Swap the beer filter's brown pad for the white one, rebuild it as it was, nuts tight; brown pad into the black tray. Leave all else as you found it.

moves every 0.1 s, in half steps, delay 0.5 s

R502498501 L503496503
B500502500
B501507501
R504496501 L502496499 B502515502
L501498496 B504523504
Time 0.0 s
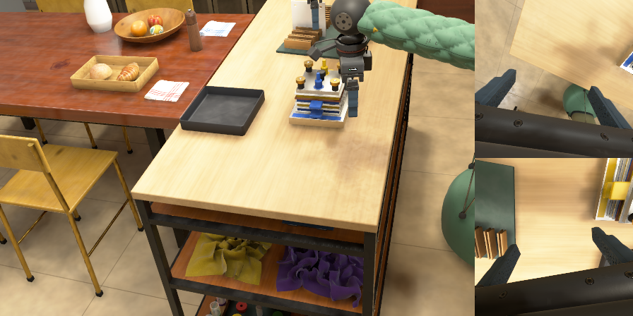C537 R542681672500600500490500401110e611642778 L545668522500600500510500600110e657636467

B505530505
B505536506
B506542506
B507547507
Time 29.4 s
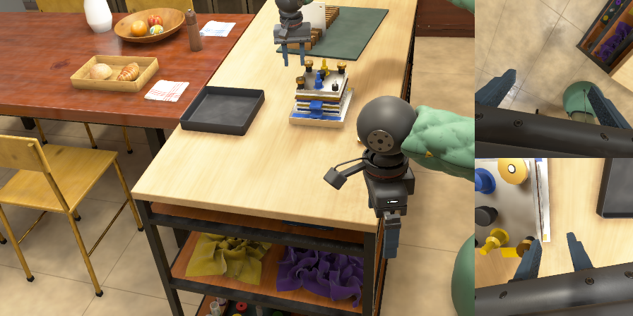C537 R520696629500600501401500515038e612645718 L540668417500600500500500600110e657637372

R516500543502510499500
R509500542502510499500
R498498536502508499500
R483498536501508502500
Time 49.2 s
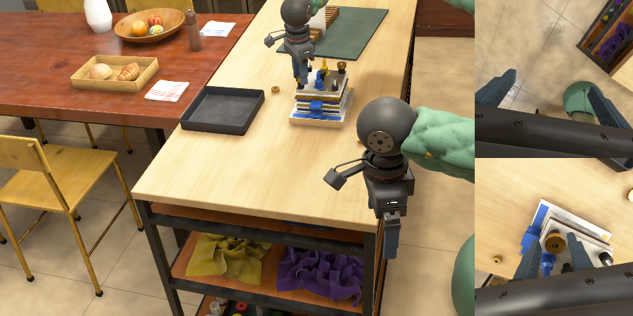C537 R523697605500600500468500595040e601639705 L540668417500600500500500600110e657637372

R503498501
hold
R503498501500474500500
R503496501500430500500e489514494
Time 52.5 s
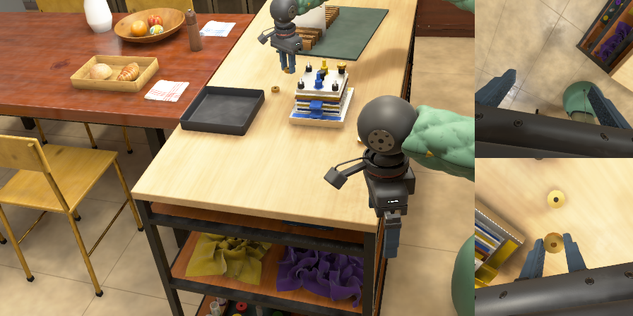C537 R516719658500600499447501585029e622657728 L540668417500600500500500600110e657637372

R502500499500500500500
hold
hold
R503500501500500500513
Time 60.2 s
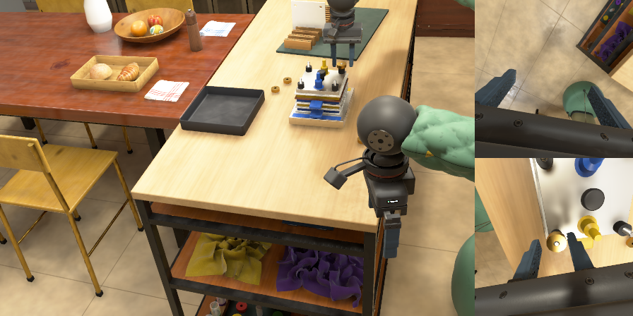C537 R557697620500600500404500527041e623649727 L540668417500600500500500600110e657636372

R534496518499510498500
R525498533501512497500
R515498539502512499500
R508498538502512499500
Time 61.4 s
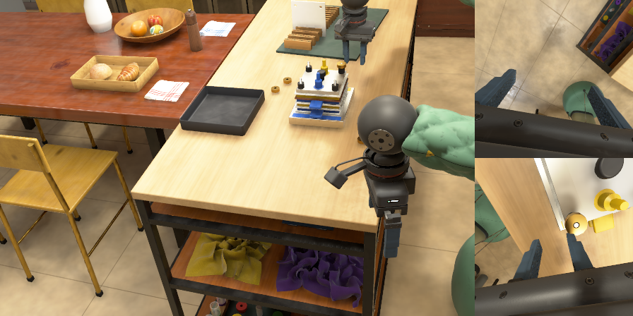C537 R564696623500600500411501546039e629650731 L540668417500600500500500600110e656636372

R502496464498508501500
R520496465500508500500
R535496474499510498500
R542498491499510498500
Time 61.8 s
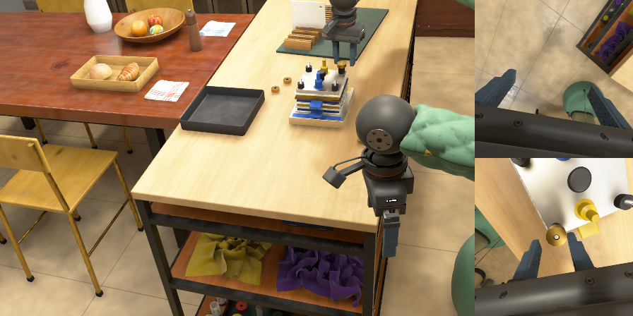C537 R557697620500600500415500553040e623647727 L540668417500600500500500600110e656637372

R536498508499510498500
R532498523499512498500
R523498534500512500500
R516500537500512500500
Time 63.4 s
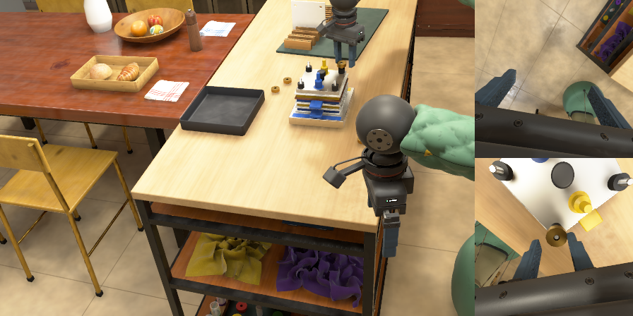C537 R557697620500600500433500574041e623646726 L540668417500600500500500600110e656637372

R537498500499510498500e503498501
R538498517499512498500e515498509
R533498527499512498500e520506516
R526498530502510499500
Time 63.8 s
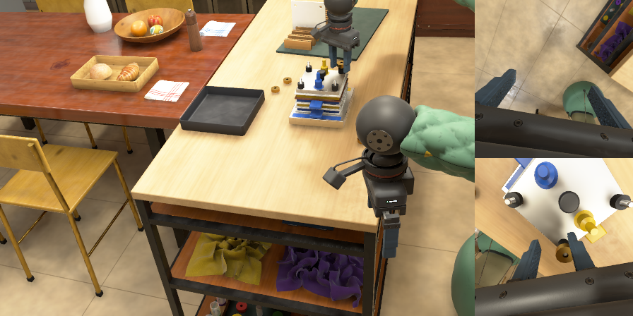C537 R555697613499600500437499578040e618644722 L540668417500600500500500600110e657637372

R510500535502510499500
R497500538502512499500
R481500536500512500500
R470500526501510502500
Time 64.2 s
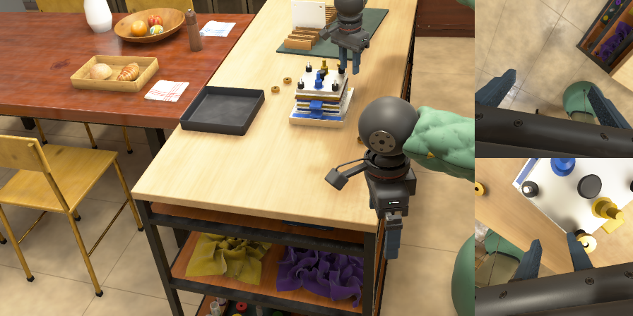C537 R562696612500600499443501582039e622644725 L540668417500600500500500600110e657636372

R463500509501508502500
R463500494501508502500
R475498498500508500500
R491496508500508500500
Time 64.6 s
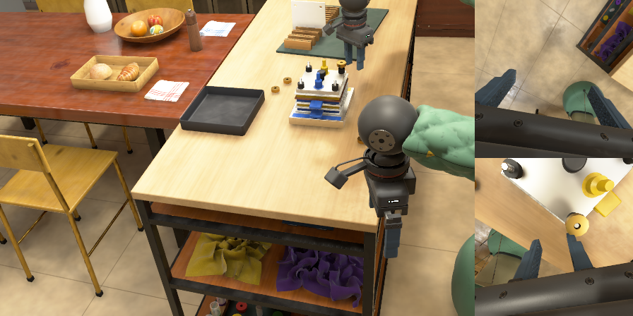C537 R564696618501600499449501586039e627646729 L540668417500600500500500600110e656636372

R498496512
hold
hold
hold
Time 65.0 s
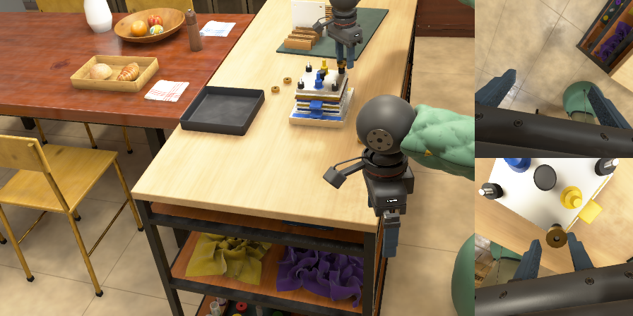C537 R557697620500600500455500589040e624646727 L540668417500600500500500600110e656636372

R501498502500500500460
hold
hold
hold
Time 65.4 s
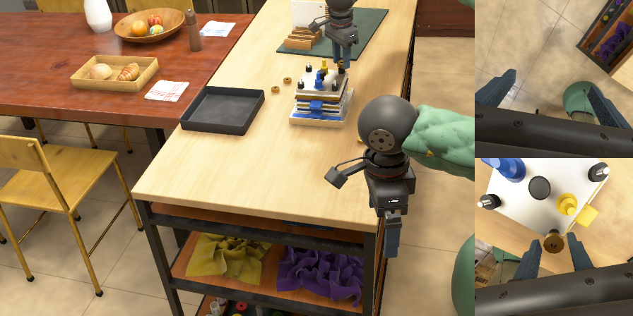C537 R556696621500600500458500591040e624646727 L540668417500600500500500600110e657636372

R503498501499494503500e496496495
R503496501498454501500e494500496
R503496501500412500500
R503496501500390500500
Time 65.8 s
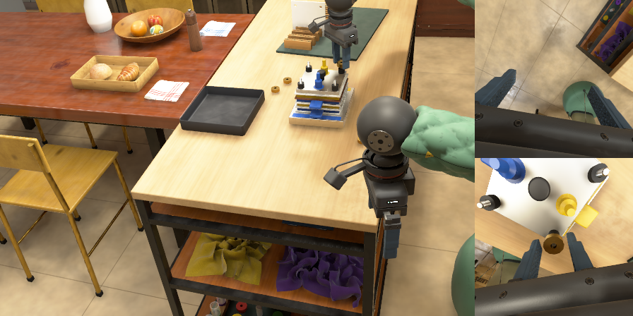C537 R556696621501600500458500591027e624646727 L540668417500600500500500600110e657636372

R502496504500388500500e490512496
R502496504500386500500
R503494501500392500500
R503496501500432500500
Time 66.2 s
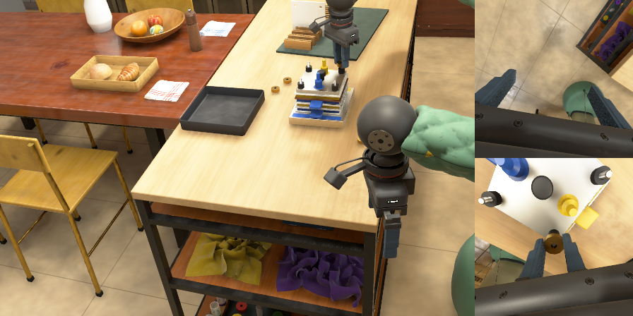C537 R556696621500600500438500579027e624647727 L540668417500600500500500600110e657636372

hold
hold
hold
R502490504
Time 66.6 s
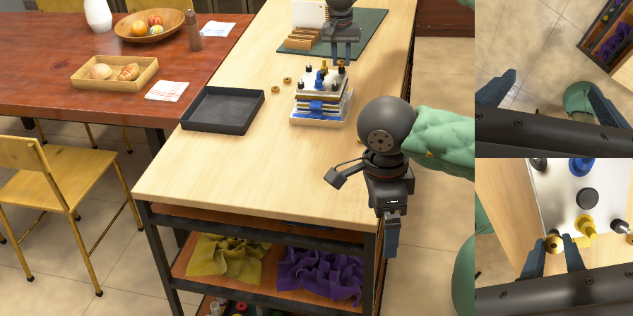C537 R556696621500600500400500509027e623650728 L540668417500600500500500600110e657637372

R502482504
R502470504e498484496
R498464512500504500500
R482484540500520500500
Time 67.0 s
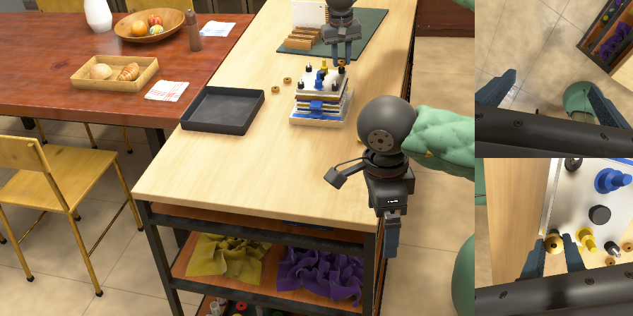C537 R556696621500600500401500489027e623650727 L540668417500600500500500600110e657637372

R464516574500536500500
R456540595500546500500
R455546598501548502500e526528521
R456550595501550502500e526524519
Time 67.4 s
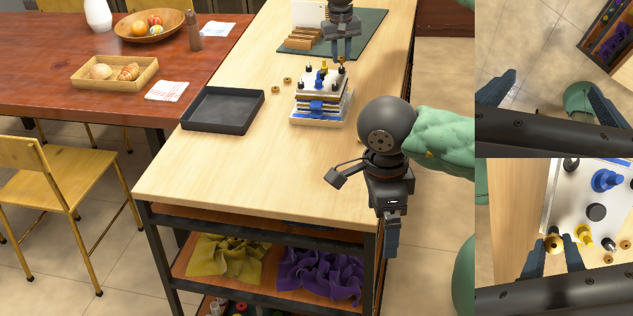C537 R555691622500600500400500490027e624647727 L540668417500600500500500600110e657636372

R456548591501550502500
R458552590501550502500
R458554590500548500500
R457560588500548500500
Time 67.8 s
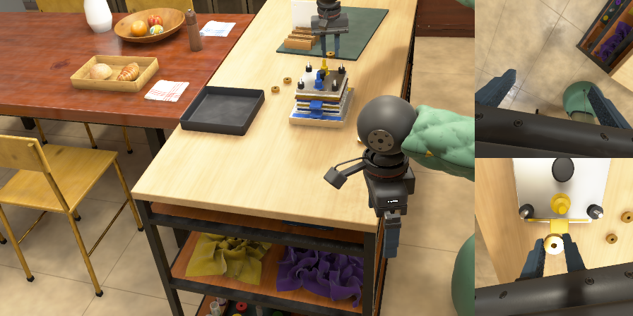C537 R547697639501600500402501520027e631653733 L540668417500600500500500600110e657636372

R458562585501550502500e504518505
R464570574501548502500
R471570560501542502500
R484556535501528502500
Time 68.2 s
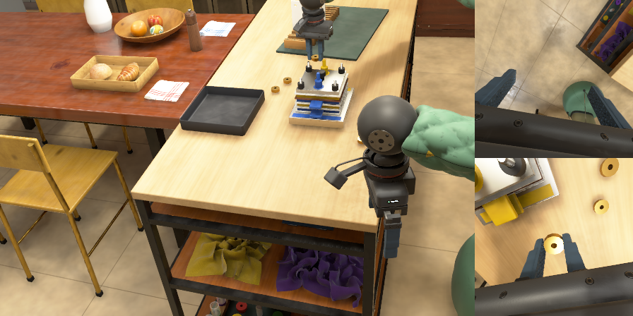C537 R538707656500600500413500550027e635657736 L540668417500600500500500600110e657637372

R496534515
R501514502500502500500
R502506499
hold
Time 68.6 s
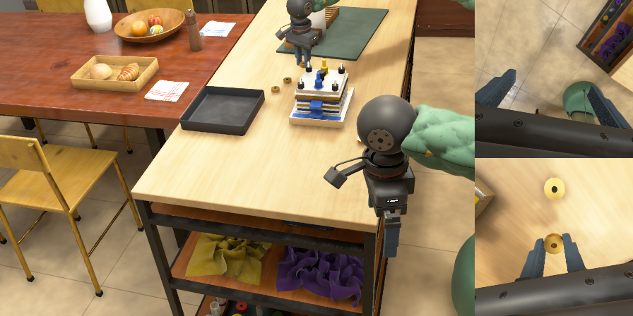C537 R529724674500600500439501579027e638663738 L540668417500600500500500600110e657637372

hold
R503498501
hold
hold
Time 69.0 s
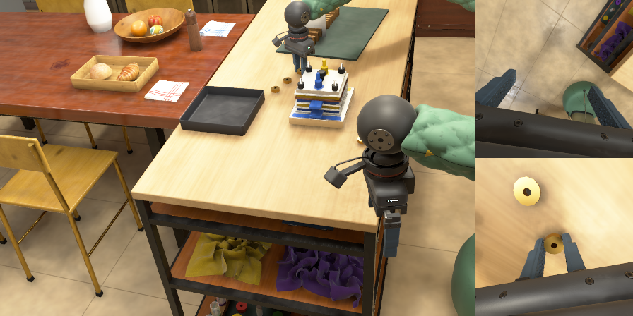C537 R528729676500600500443500582027e638665739 L540668417500600500500500600110e657637372

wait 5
R503498501500500500515
hold
hold
hold
R502496499
R501492497
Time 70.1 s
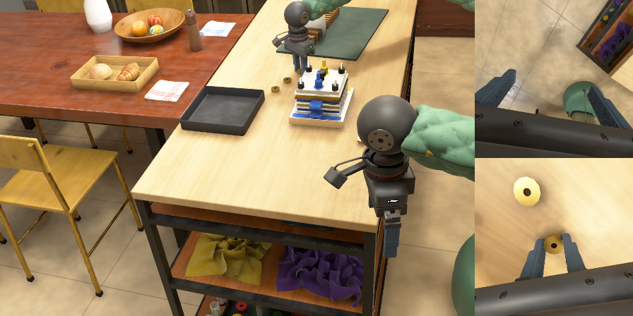C537 R528729676500600500443500582035e638665739 L540668417500600500500500600110e657637372

R501482497
R501466497
R502448490
R507430471500498500500
R512416451500496500500
R514412435501496502500e470466480
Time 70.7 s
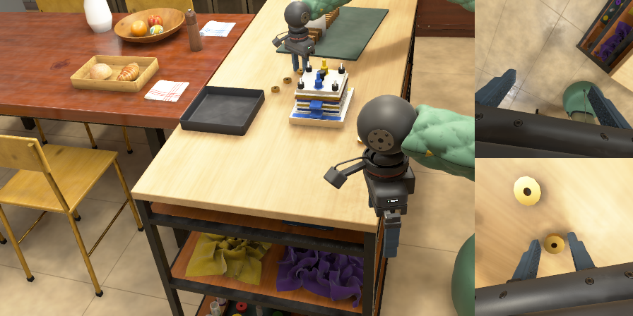C537 R528728676500600500443500582042e638665738 L540668417500600500500500600110e657637372

R515416422500496500500e464464476
R516420415500496500500e457462470
R516428410500496500500e454464468
R519434407500496500500e452462464
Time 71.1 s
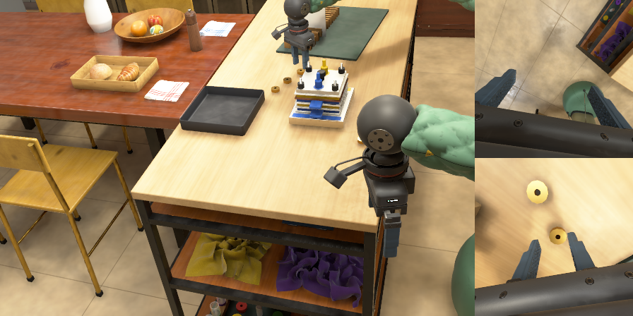C537 R529717672500600500442500582042e637661737 L540668417500600500500500600110e657637372

R519440403499496498500
R520446400499496498500
R521452396498496501500
R520464398498496501500e445470452
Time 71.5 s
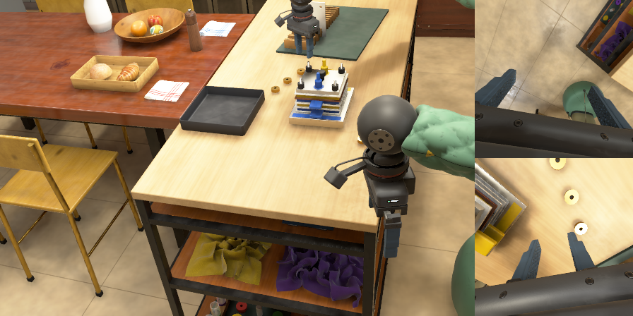C537 R532700655499600500440500580042e630653733 L540668417500600500500500600110e657636372

R519480407500496500500e447474451
R517504423500496500500e455486461
R511522450
R506524473497498499500
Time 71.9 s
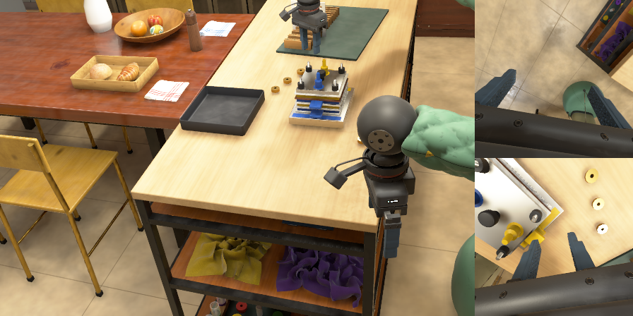C537 R535688634500600500438500578042e621646725 L540668417500600500500500600110e657637372

R505520491
R504510500
hold
hold
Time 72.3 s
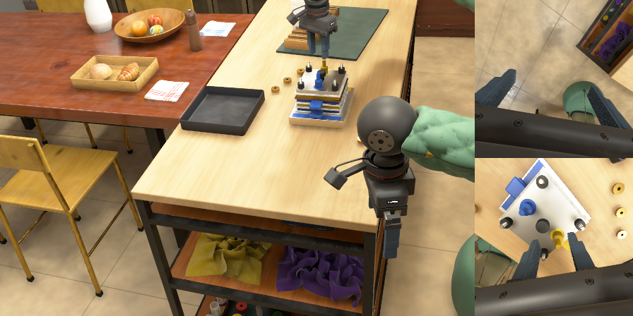C537 R539685617500600501436499577042e614642718 L540668417500600500500500600110e657637372

hold
R501504502
R501512502
R501524502
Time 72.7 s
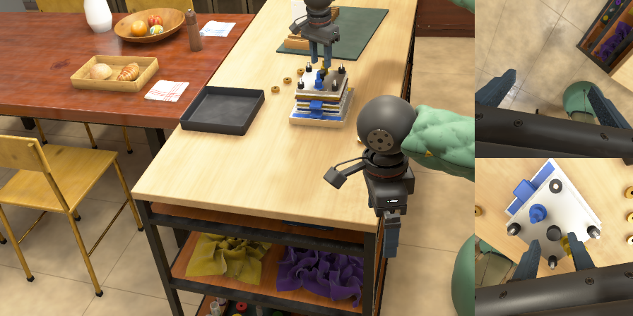C537 R539690613500600500435501576042e612643717 L540668417500600500500500600110e657637372

R503532501
R503536503
R502532504
R501520502
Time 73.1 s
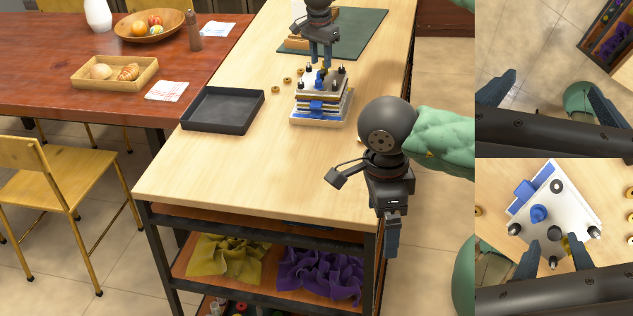C537 R539691613500600500435500576042e612644717 L540668417500600500500500600110e657637372

R503512501
R503504501
hold
hold
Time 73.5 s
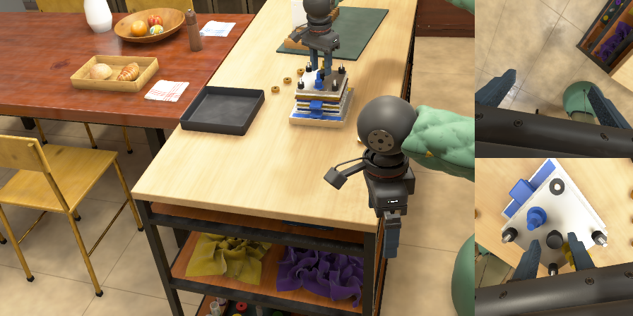C537 R539698613500600500435501576042e611647718 L540668417500600500500500600110e657637372

R501498502501500502460
R501498502501500502460
R503498501500500500464
hold
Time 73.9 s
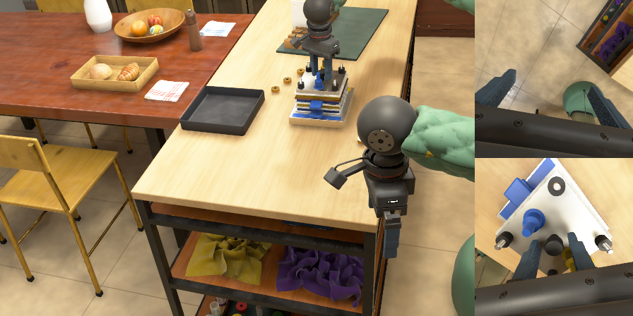C537 R539700613500600500435501576042e611648718 L540668417500600500500500600110e657637372

R503496501
R503494501
R503486501
R503476501e494488492
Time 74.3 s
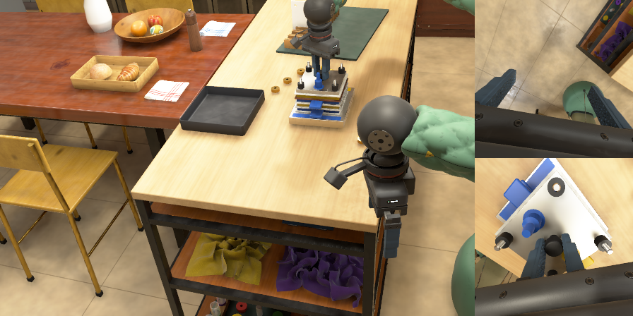C537 R539700613500600500435500576025e611648718 L540668417500600500500500600110e657637372

R503466501
R503458503
R503448503
R502446504
R499446498
R496444495
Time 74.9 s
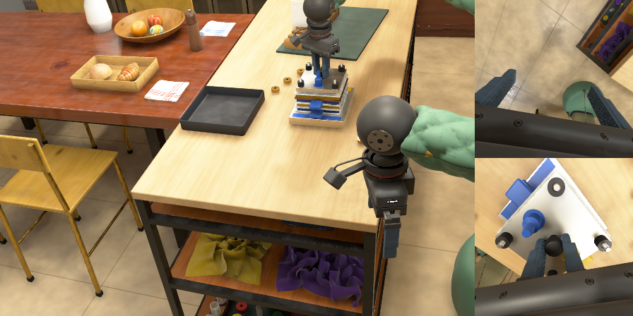C537 R539697613500600500435500576025e611646717 L540668417500600500500500600110e657637372

R489448485
R478462474e470478465
R472476464e460484456
R468484461e456490453
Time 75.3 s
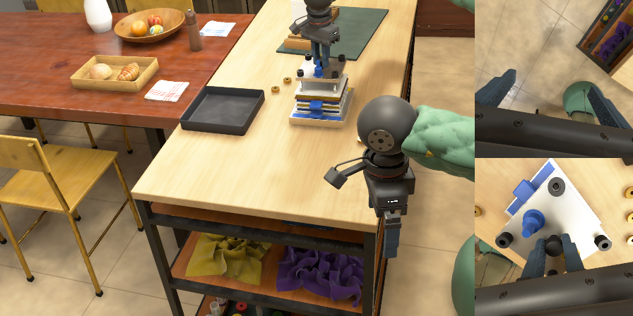C537 R539688613500600500435500576025e612643717 L540668417500600500500500600110e657637372

R468492459e455492452
R468496459e458492453
R468500461
R468504459
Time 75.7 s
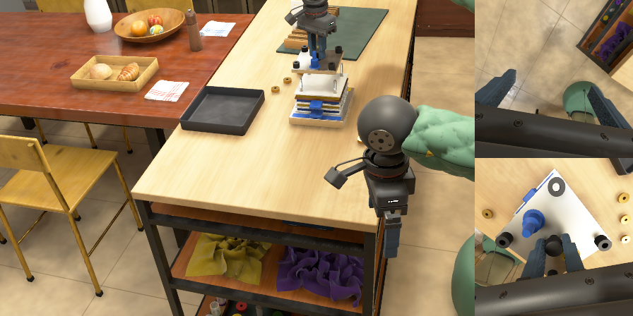C537 R535680608500600500435500576025e607638711 L540668417500600500500500600110e657637372

R468508461
R470510461
R470510461
R469512463
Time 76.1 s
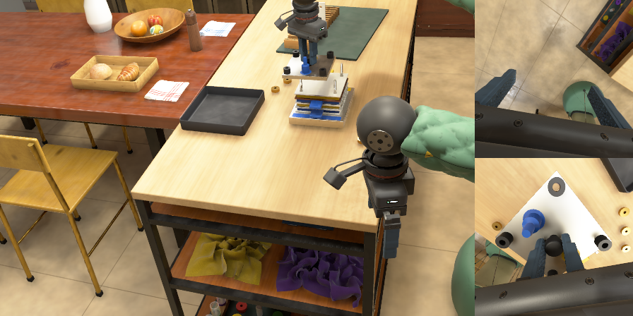C537 R527680599500600500435500576025e600636702 L540668417500600500500500600110e657637372

R470518465
R472520464
R473522466
R475524467
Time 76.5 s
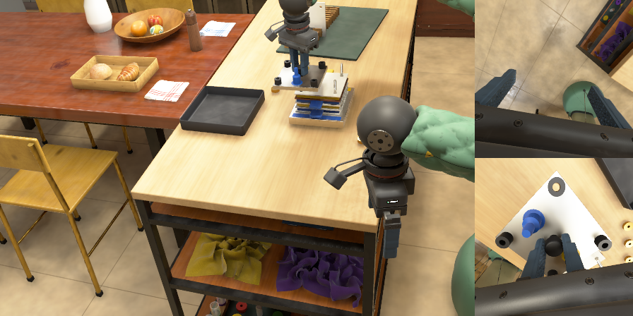C537 R520684590500600500435500576025e593637694 L540668417500600500500500600110e657637372

R476528469e469518457
R477530471e470516456
R478532474e471518458
R481534476e473522462
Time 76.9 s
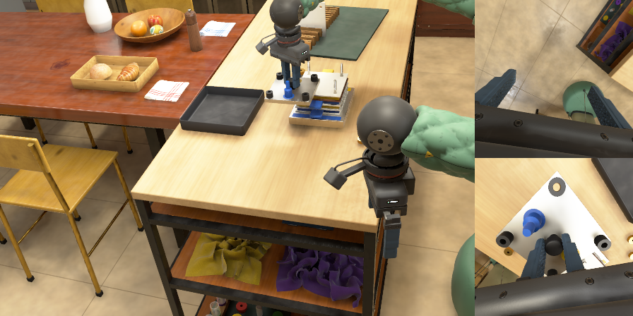C537 R513689582500600500435500576026e586639686 L540668417500600500500500600110e657636372

R482538477
R482542477
R486542482
R490544487
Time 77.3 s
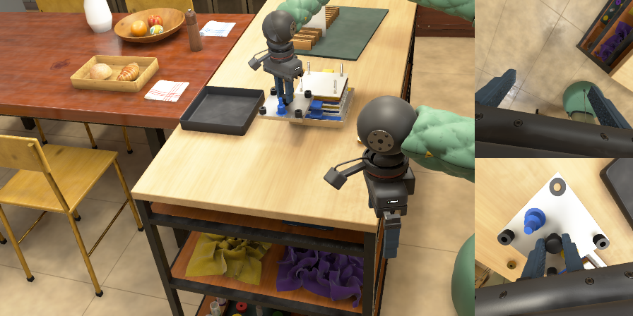C537 R508697575500600500435500576025e581642679 L540668417500600500500500600110e657637372

R493544490
R494546492
R496544495
R497540497
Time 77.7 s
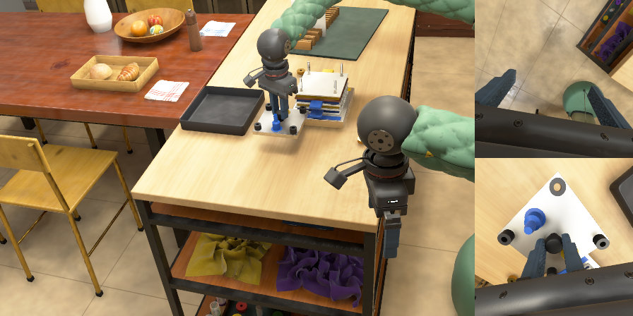C537 R504706571500600500435500576025e578645675 L540668417500600500500500600110e657636372

R502536499
R503522501e492514486
R503510501
R501506502
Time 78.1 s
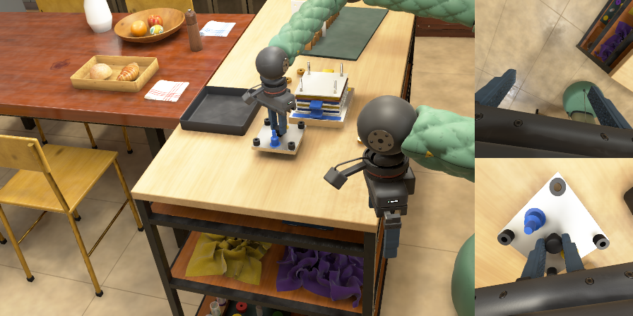C537 R502718568500600500435500576025e575652672 L540668417500600500500500600110e657636372

hold
hold
R501496502
hold
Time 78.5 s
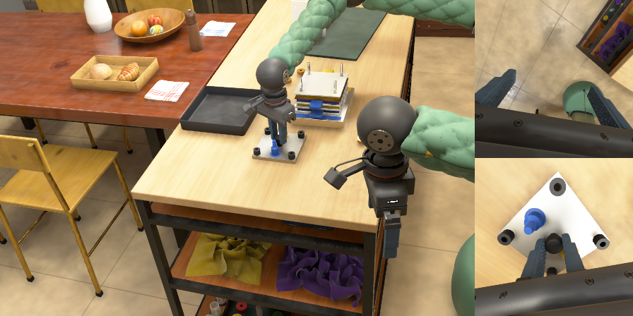C537 R501723568500600500435500576025e575654671 L540668417500600500500500600110e657637372

hold
hold
R503492501
hold
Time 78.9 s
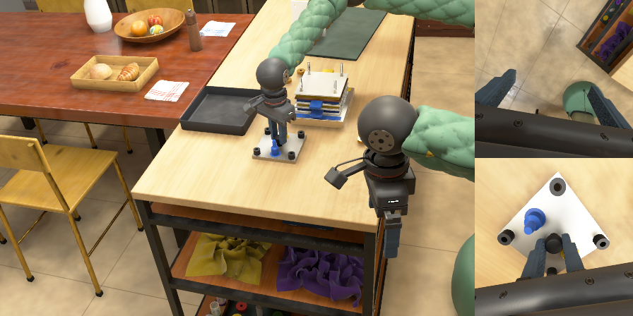C537 R501723568500600500435500576025e574654671 L540668417500600500500500600110e657637372

hold
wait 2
R503496503500500500525
hold
hold
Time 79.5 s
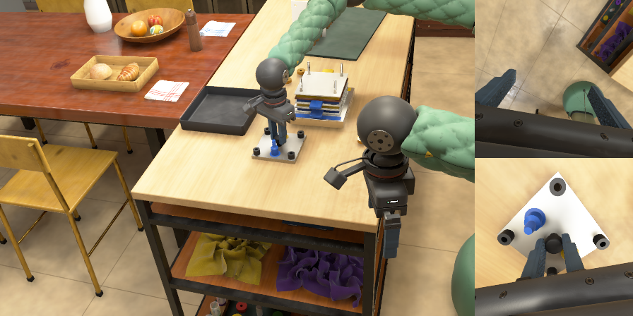C537 R501723568500600500435500576025e575654671 L540668417500600500500500600110e657637372

hold
hold
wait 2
R503498501
R503488501
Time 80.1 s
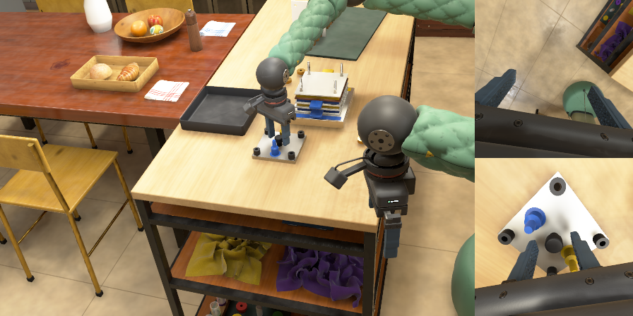C537 R501723568500600500435500576050e575654671 L540668417500600500500500600110e657637372

R501472502
R504446505500496500500
R510420513500492500500
R521410530500486500500
R535412552500484500500
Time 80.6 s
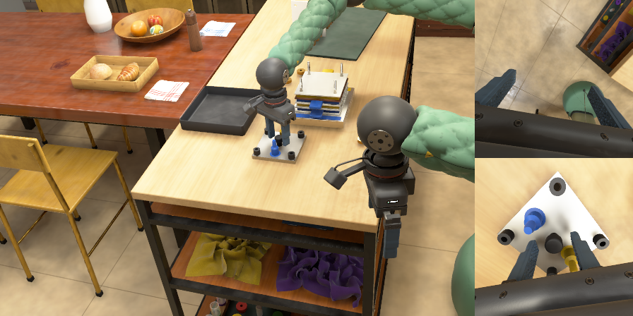C537 R501723568500600500435500576050e575654671 L540668417500600500500500600110e657637372

R548424571500482500500
R557438582500482500500e544480568
R562452589500480500500e549490575
R563460593500480500500e554494577
